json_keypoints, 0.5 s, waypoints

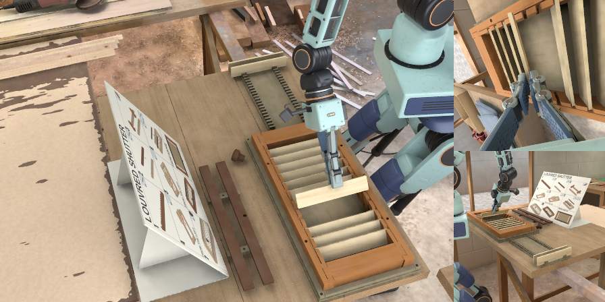R 284 329 90, -16 61 -78, 19 -75 -63, 4. Camera 548 1135 1056, -2 -69 -73, -100 5 -2
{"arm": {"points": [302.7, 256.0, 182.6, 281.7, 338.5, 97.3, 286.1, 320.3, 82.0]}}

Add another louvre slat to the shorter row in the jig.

{"arm": {"points": [300.7, 265.2, 172.8, 280.4, 347.2, 87.0, 284.1, 332.3, 74.2]}}
